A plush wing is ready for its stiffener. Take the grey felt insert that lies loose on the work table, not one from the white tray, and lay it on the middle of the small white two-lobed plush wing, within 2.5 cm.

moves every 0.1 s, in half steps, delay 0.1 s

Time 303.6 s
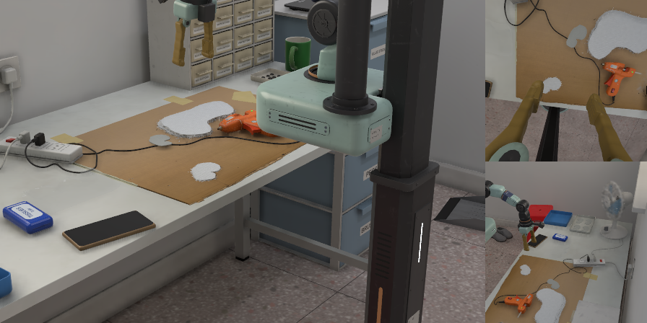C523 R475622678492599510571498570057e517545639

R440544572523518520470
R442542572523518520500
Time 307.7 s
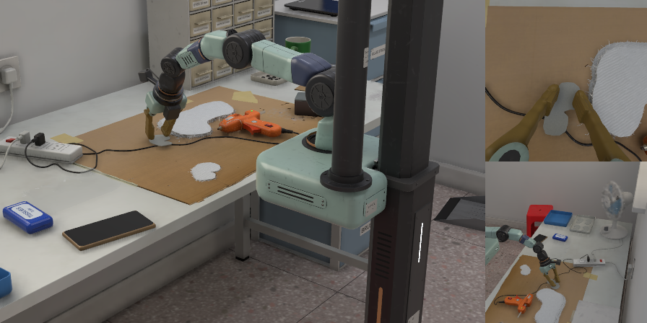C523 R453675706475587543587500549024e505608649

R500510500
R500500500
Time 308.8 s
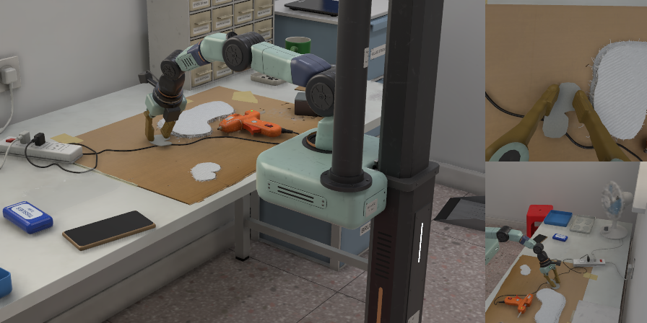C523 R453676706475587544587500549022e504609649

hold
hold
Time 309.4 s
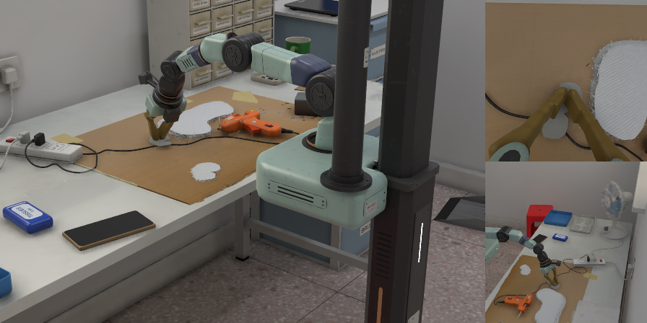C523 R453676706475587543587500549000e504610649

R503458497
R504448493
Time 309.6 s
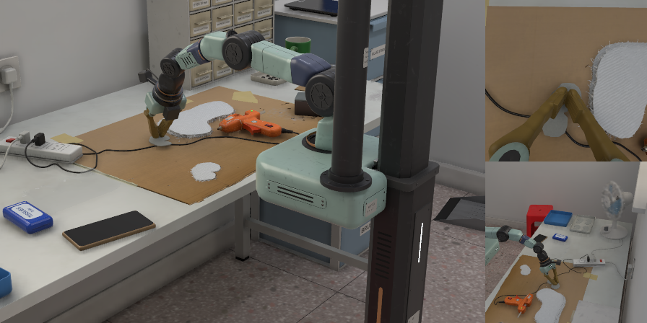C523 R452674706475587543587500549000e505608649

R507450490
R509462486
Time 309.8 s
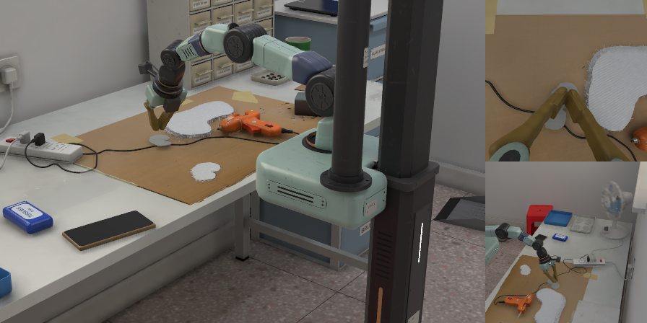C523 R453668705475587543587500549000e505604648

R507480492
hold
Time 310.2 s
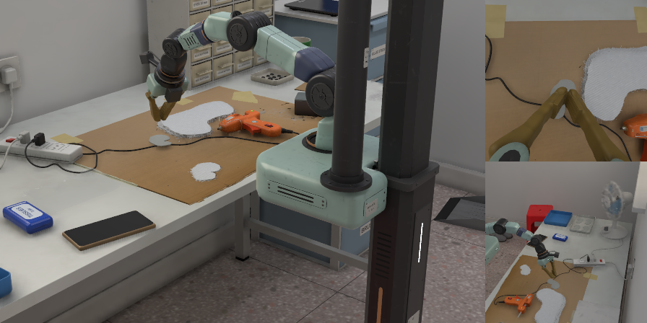C523 R454663704475587543587500549000e507598647

hold
R497514503500500500528
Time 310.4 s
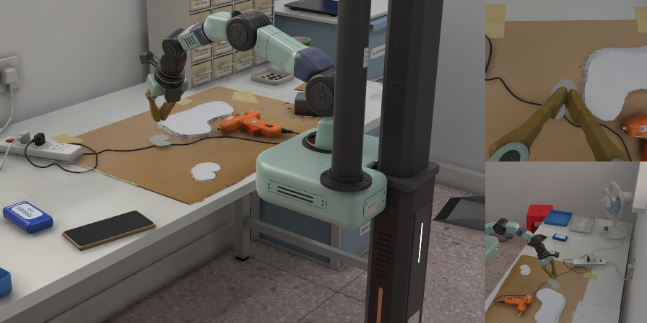C523 R454663703475587543587500549000e507598647

R494528506
R493538508500498500500
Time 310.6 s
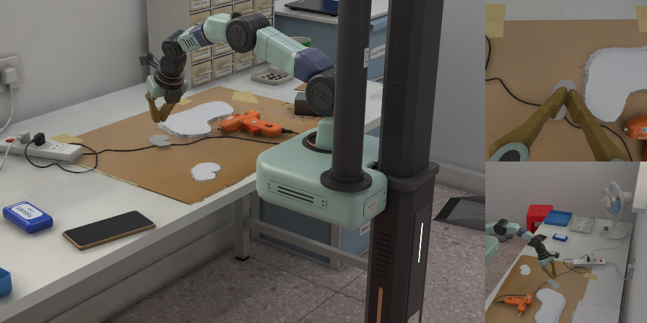C523 R454665704475587543587500549000e506599647

R493536508
R496530505
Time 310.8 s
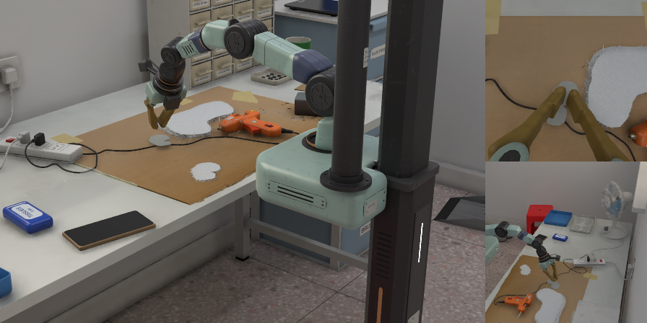C523 R453669705475587543587500550014e506602648

R497520503
R498510501
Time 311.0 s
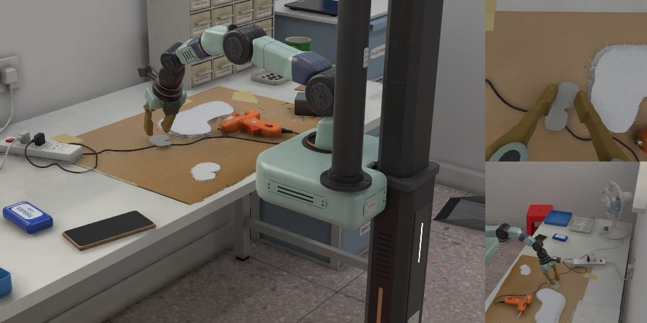C523 R453672705475587543587500550028e505605649

hold
R500500500
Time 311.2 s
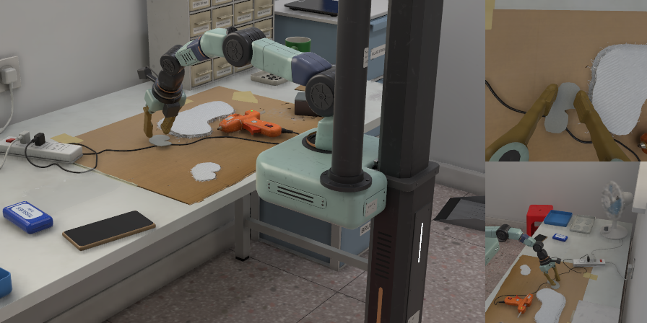C523 R452673705475587543587500550028e505607649

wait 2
R502502501
R501506502
R499510502
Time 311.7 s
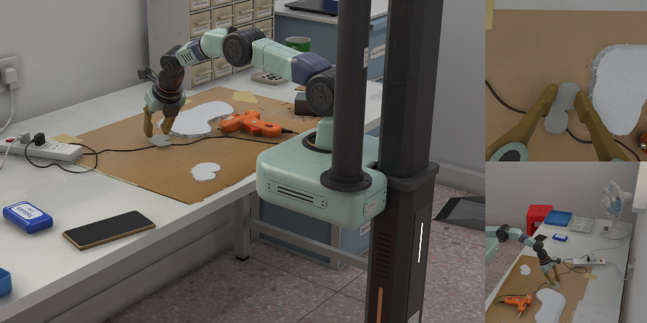C523 R452673705475587543586500550028e505607649

R499510502
R500510500
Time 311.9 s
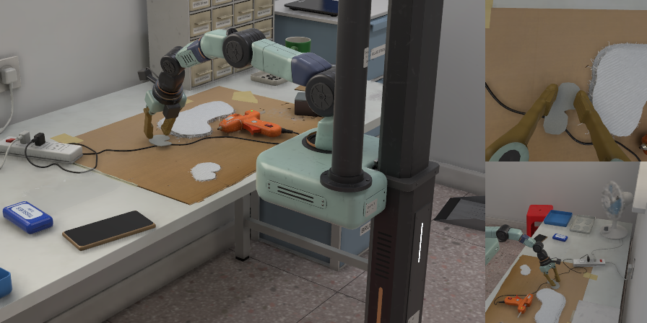C523 R452674706475587543587500550028e505608649

R500510500
R500510500
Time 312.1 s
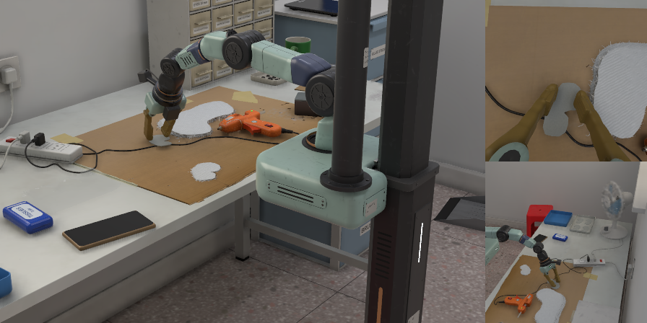C523 R452675706475587543587500550028e505608649

R500510500
R500500500
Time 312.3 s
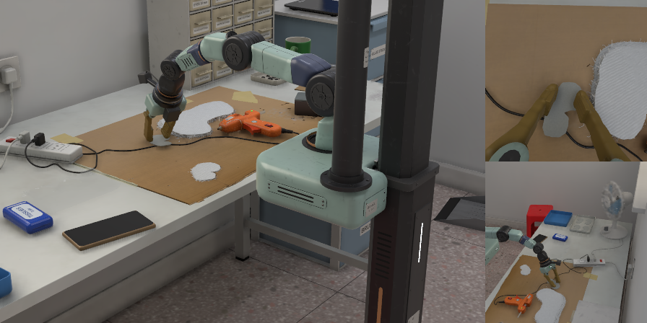C523 R452676706475586543586500550028e504609649

hold
hold
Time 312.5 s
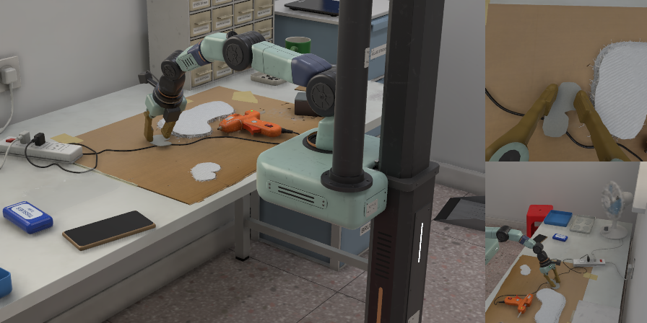C523 R452676706474586544586500550028e504609649

hold
hold
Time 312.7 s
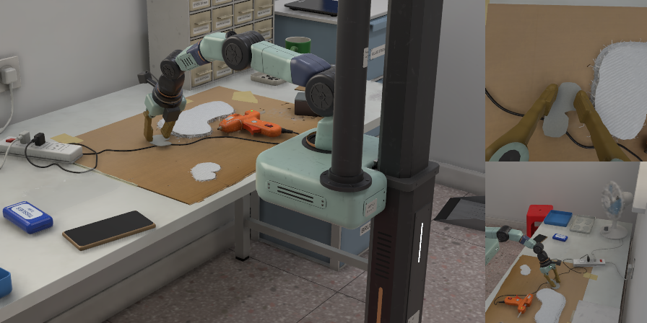C523 R452676706475587543586500550028e505609649

hold
R500504500500500500472
hold
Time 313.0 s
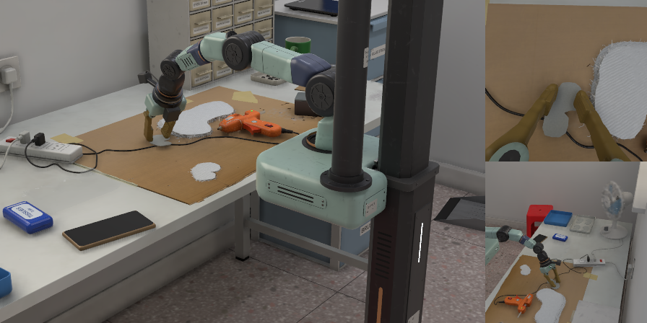C523 R452676706475587543586500550028e505609649

R500506500
hold
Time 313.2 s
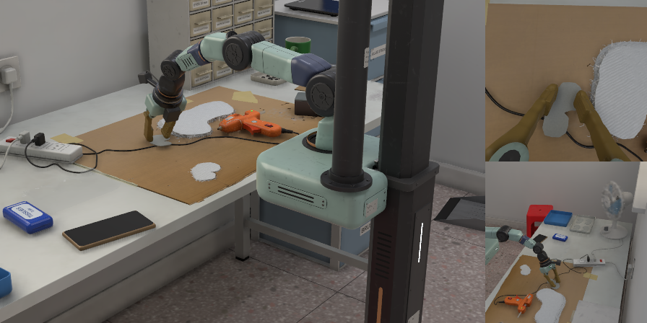C523 R452676706475586543586500550028e504609649

hold
hold
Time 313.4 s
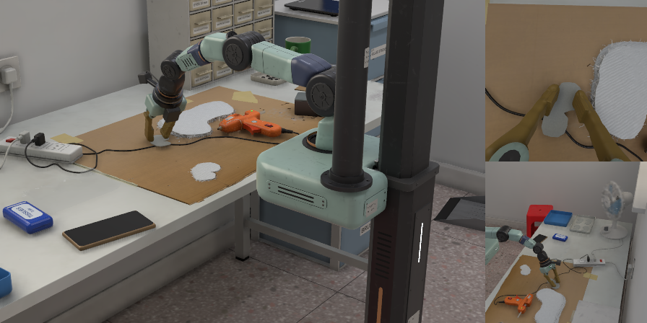C523 R452676706475586544586500550024e504609649

hold
hold
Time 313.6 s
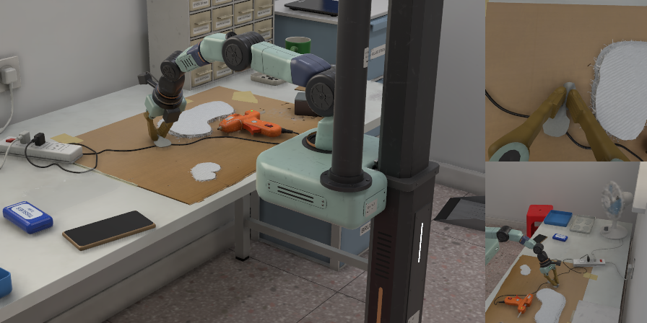C523 R452676706475587543586500550002e504609649

R500490500
R500476500
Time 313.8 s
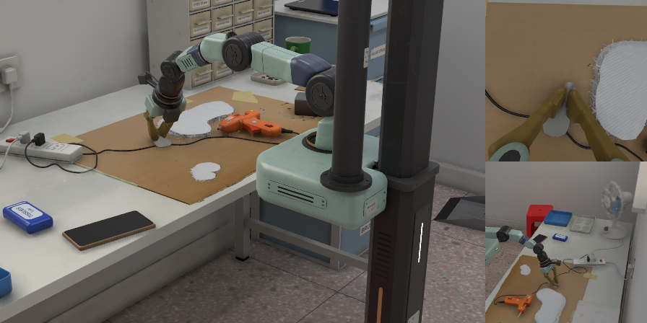C523 R452676706475587543587500550002e504609649

R502458499
R504446493
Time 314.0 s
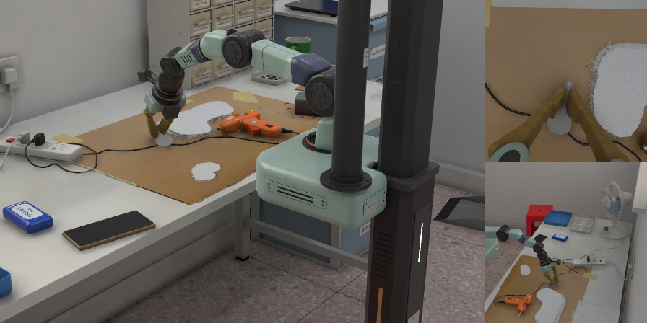C523 R452673706475587543587500550002e505608649

R508450488
R509462486
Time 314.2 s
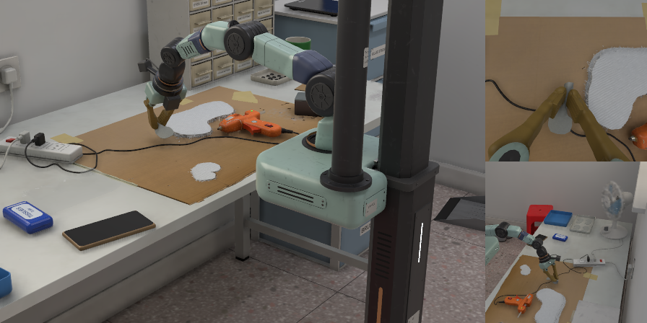C523 R453667705475587543586500550002e505603648

R507478492
hold
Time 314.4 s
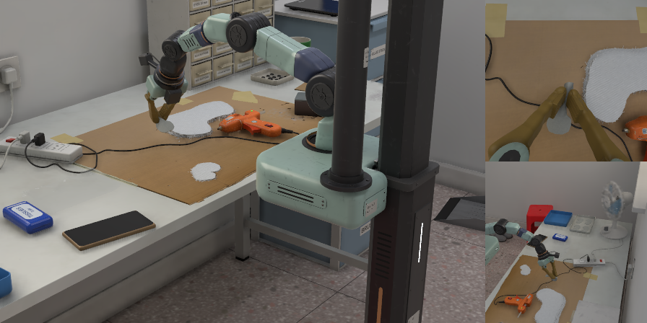C523 R454663703475586543586500550002e507599647

hold
hold
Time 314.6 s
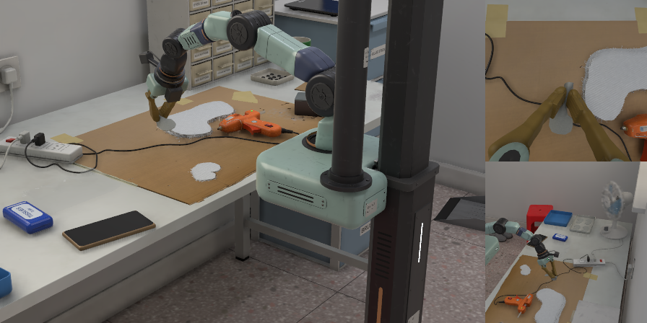C523 R454663703475587543586500550002e507598647

hold
hold
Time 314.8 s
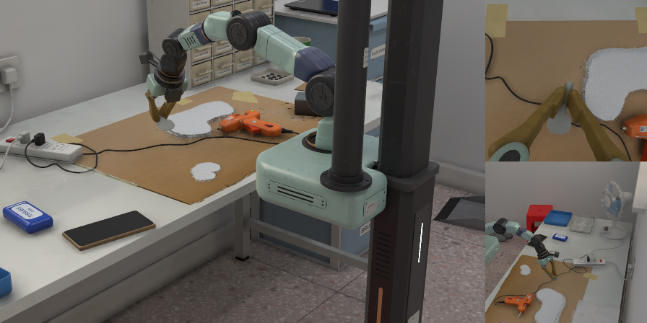C523 R454663703475587543587500550002e507598647

hold
hold
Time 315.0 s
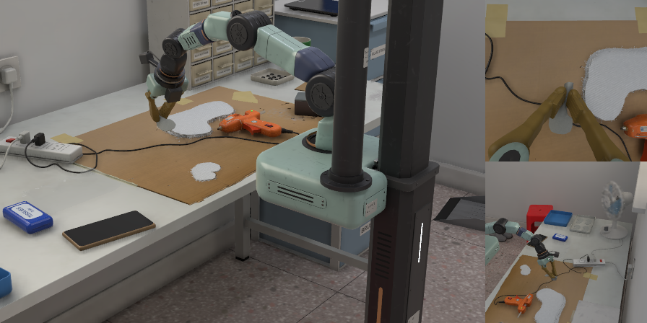C523 R454663703475587543587500550002e507598647

hold
R513498479496506499500
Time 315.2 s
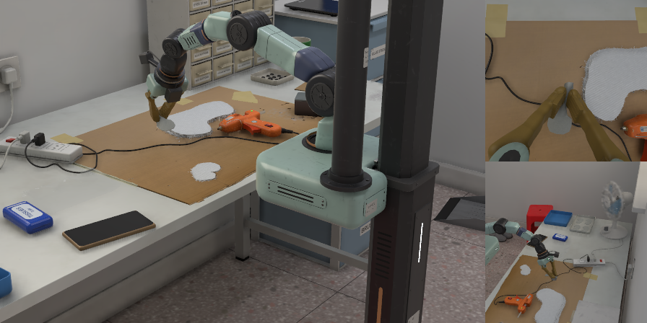C523 R454663703475587543587500550002e507598647

R528496456493510496500
R543494434491514495500
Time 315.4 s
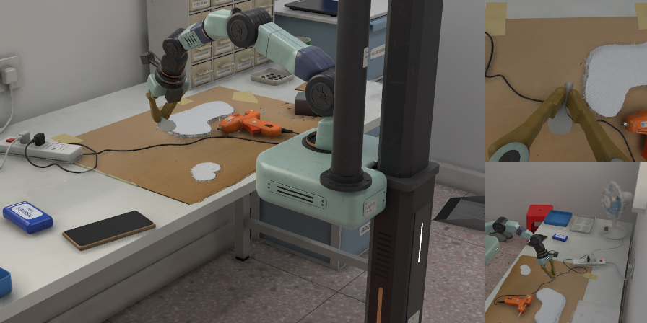C523 R456663700476587543588500548002e507596646

R552494420487518494500
R556498413485520493500
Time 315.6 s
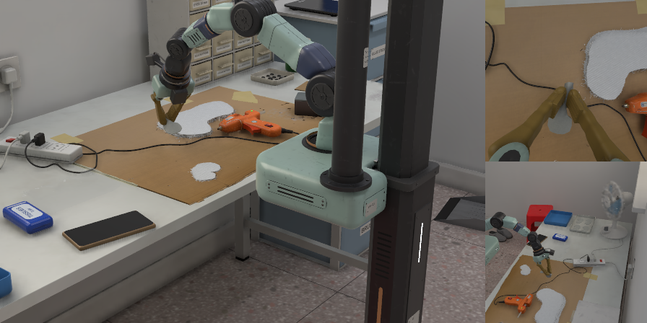C523 R460662693480589541590501543002e509590643

R558500413485522493500
R559502411485522493500
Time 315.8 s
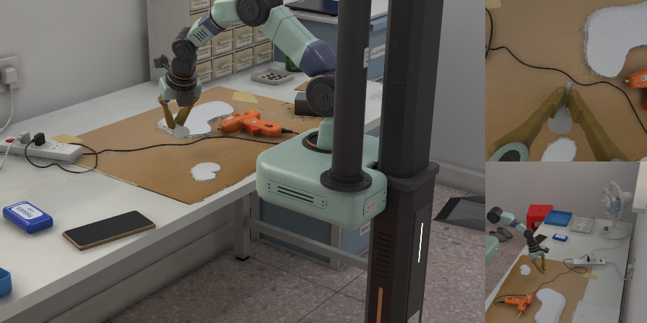C523 R466662684484591538593501537002e511584638

R559504411485520495500
R555516414485520495500
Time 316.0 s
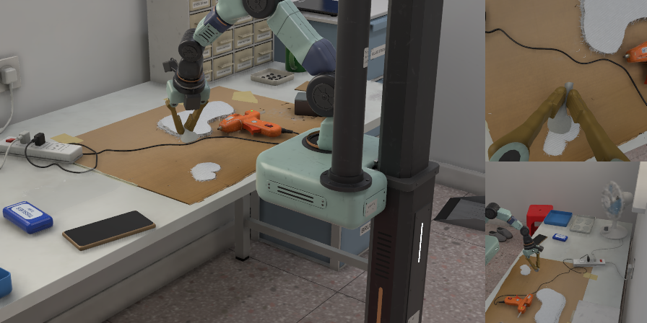C523 R472662675489593535596501529002e514579634

R551528422485520493500
R536542444487514494500
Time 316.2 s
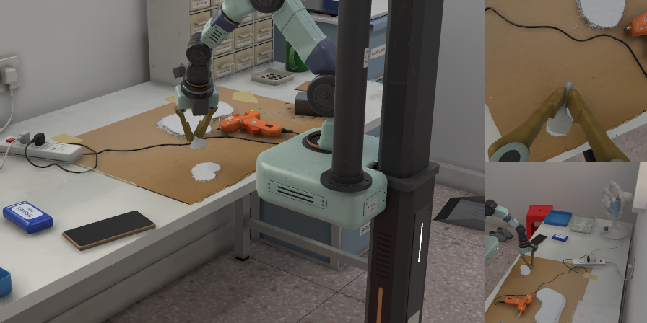C523 R478664666492595531597501522002e517576630

R520550469492508498500
R510548486496504499500
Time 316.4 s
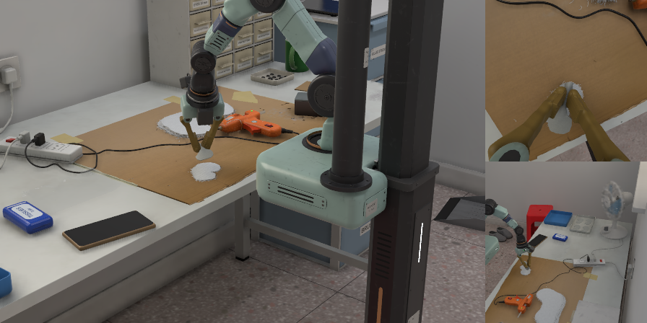C523 R481669661495596528598500518002e517575629

R504536493
R503522497
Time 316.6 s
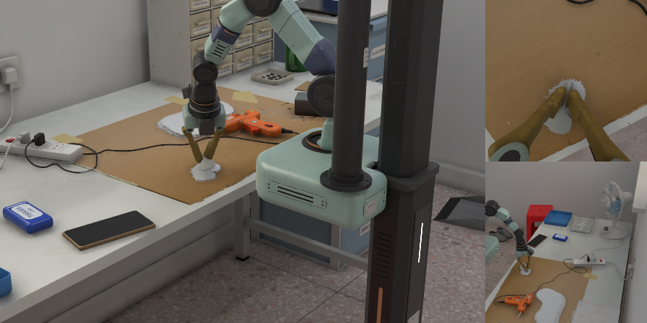C523 R482673660496596527598500517002e514577630

R501514498500500500529
hold
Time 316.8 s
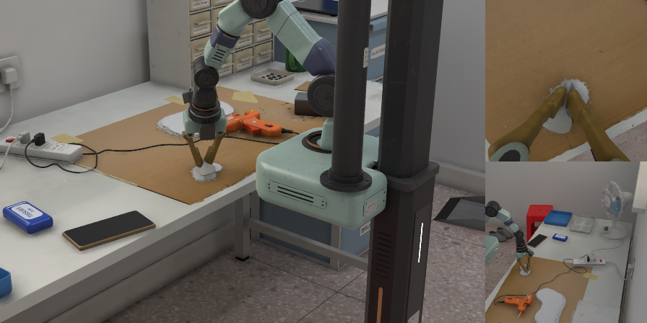C523 R482675660495596527598500517002e513578630

R500502500
hold
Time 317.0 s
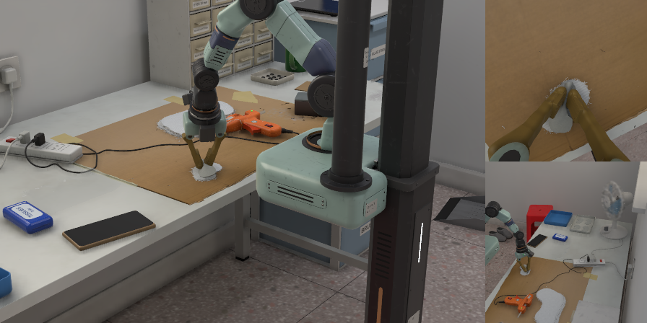C523 R482676659495596527598500517002e513579630

hold
hold
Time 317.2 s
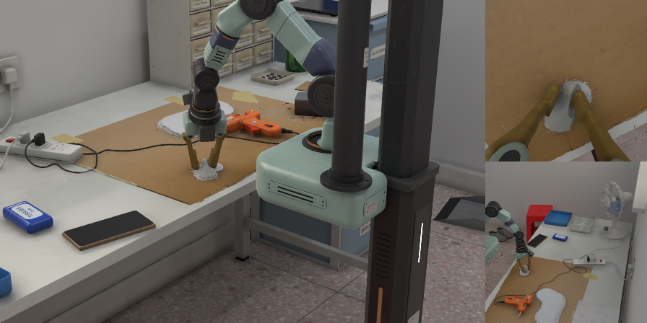C523 R482676659495596527598500517031e513579630

hold
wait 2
R500488500
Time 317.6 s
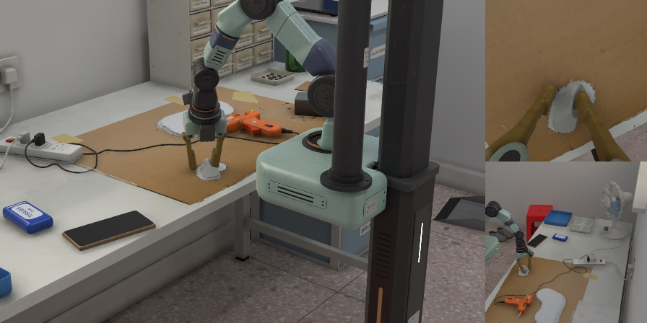C523 R482676659495596527598500517031e513579630

R500472500500500500540
R500450500500500500540
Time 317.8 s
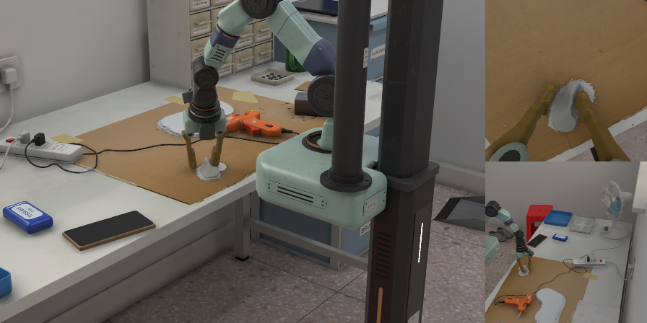C523 R482675659496596527598500517032e513578630

R502432501500500500540
R500424500500500500540
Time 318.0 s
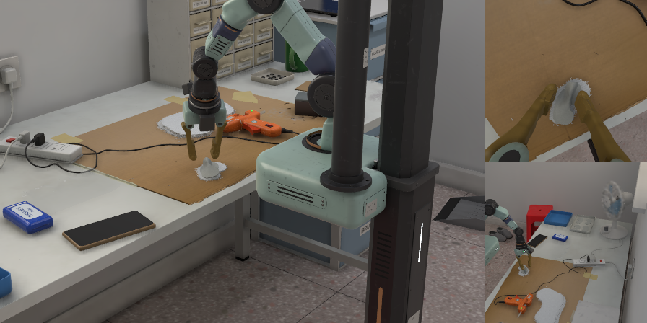C523 R482670659496596527598500517032e516576629

R499424502500500500540
R499434502500500500540
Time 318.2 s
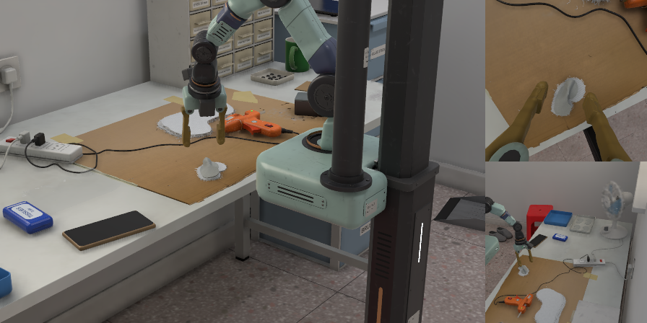C523 R482662659495596527598500517058e520572627

R500450500500502500529
R500472500
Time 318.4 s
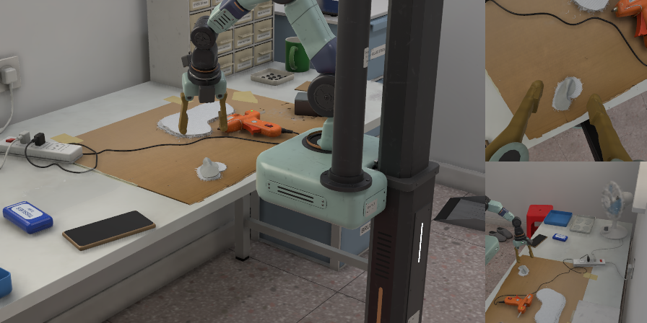C523 R482655659495596527598500518072e524570625

hold
hold
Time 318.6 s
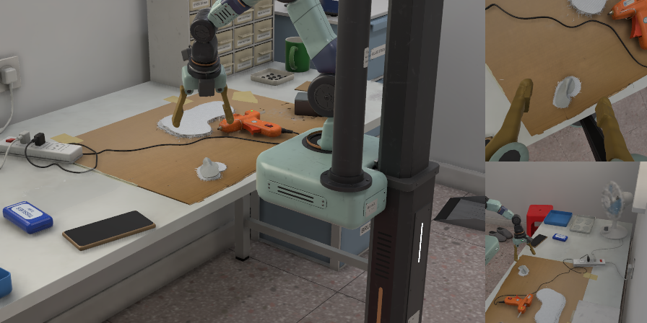C523 R482651659495596527599500517100e525570624

hold
hold
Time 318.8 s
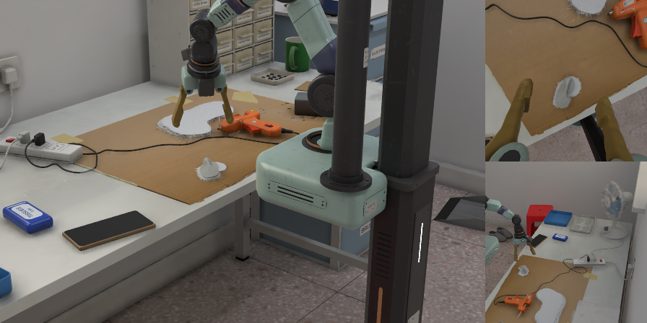C523 R482651659495596527599500517100e525570624

hold
hold
